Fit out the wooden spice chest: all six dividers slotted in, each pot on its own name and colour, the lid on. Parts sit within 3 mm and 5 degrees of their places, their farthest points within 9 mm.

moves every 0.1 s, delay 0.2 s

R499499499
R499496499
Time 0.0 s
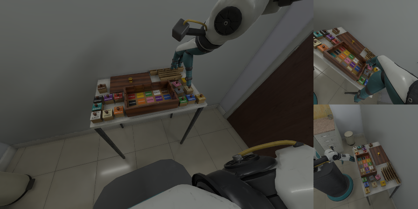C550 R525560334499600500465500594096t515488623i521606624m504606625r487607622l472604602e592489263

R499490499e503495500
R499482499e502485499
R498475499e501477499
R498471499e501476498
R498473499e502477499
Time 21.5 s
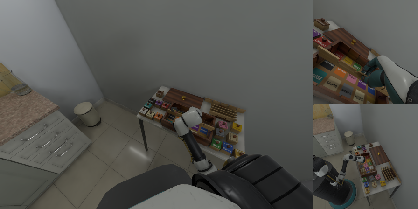C548 R555646349507599513549486586000t515540624i525554625m505555625r490540561l481535558e563634252

hold
hold
hold
R499500502
hold
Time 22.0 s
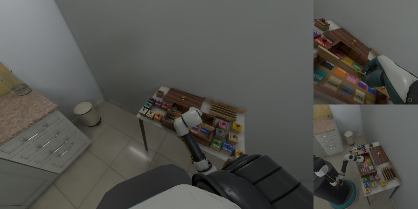C548 R555646349507599513549486586000t515540624i525554625m505555625r490540561l481535558e563634252

hold
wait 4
R499501500498501500500
R499503500496502500500
R499503500497502500500
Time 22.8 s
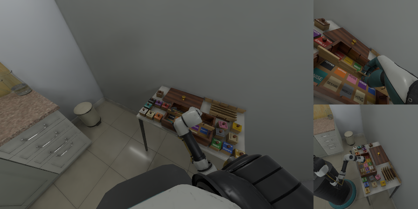C548 R555646350507599512549486586000t515540624i525554625m505555625r490540561l481535558e563634253

R499502500
R500502500
R500502501499499499500
R500502502
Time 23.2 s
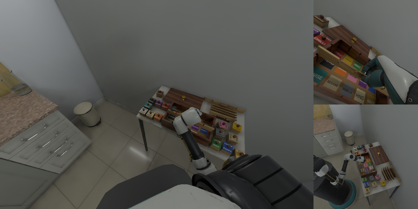C548 R556648350507599509551489585000t515540624i525554625m505555625r490540561l481535558e562635254

R499501502499498498500
R498502501
R498503500500500499500
R497505498500501499500
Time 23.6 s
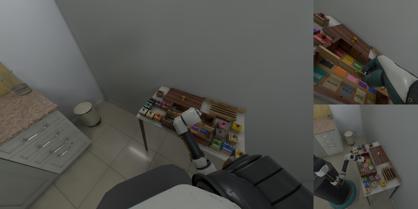C548 R556649350508599508550489586000t515540624i525554625m505555625r490540561l481535558e561635254

R497506497
R497507497
R498506498
R499504500
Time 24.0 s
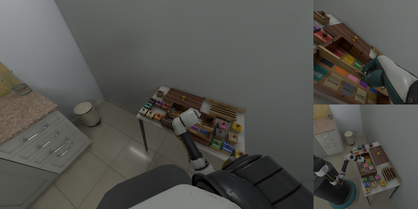C548 R555652350509599508550489586000t515540624i525554625m505555625r490540561l481535558e559635253

R500502502500501500500
R501501503500502500500
R500501503500502500500
R500501502
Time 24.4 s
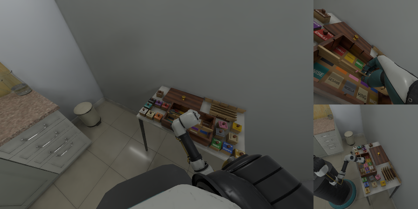C548 R555654350509599508551489585000t515540624i525554625m505555625r490540561l481535558e559635253

R499502501
R498502500500499500500
R497503500
R496502500501499501500
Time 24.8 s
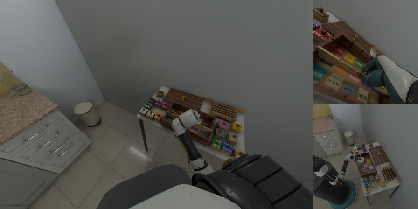C548 R556655351509599508552489585000t515540624i525554625m505555625r490540561l481535558e559635253

R496500500501500501500
R498499500
R500498501500499500500
R500499500500499501500
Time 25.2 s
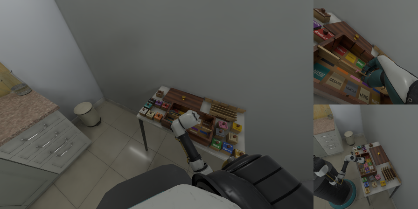C548 R555656350508599508551489585000t515540624i525554625m505555625r490540561l481535558e558636252

hold
R499499499501501500500
hold
R499499500500500500500
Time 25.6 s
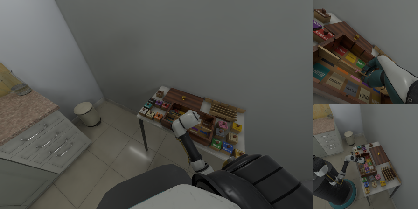C548 R555656350507599508551489586000t515540624i525554625m505555625r490540561l481535558e560635251

R499499500
hold
hold
hold
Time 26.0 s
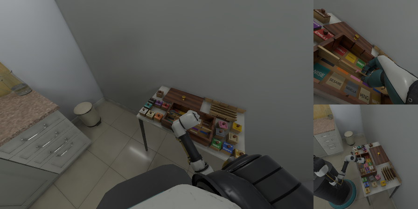C548 R555656350507599509551489585000t515540624i525554625m505555625r490540561l481535558e560635251

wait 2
R499500500499500499500
R499502500498500498500
R499503500
R497503500
R497503501500500501500
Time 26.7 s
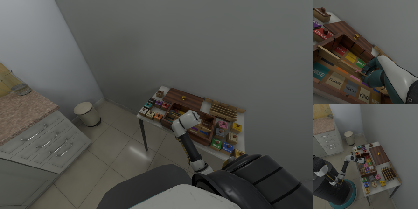C548 R555657350509599507551489586000t515540624i525554625m505555625r490540561l481535558e559636252

R498503501501500502500
R499503500502500503500
R499503500502500503500
R500502500
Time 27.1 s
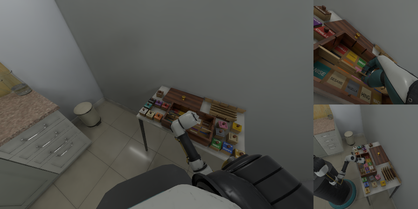C548 R555658350507599507551490585000t514540624i525554625m505555625r490540561l481535558e559635251

R501501499
R501501498
R500501499499500499500
R500501500499500498500
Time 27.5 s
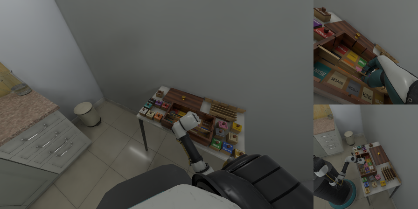C548 R555660350505599509551490585000t514540624i525554625m505555625r490540561l481535558e561635250

R499502500499500498500
R499503500499500498500
R498504500
R498505500
